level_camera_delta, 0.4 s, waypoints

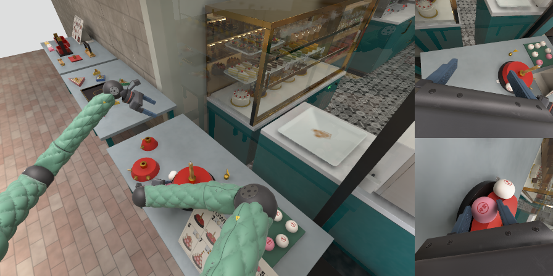R -215 917 589, 31 71 64, 9 -69 72, 54. L -287 626 884, 75 64 18, 23 0 -97, 110. Base. Camera 998, -1 69 72, 100 1 0

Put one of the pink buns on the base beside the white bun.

R510505503500500500490 L500500500
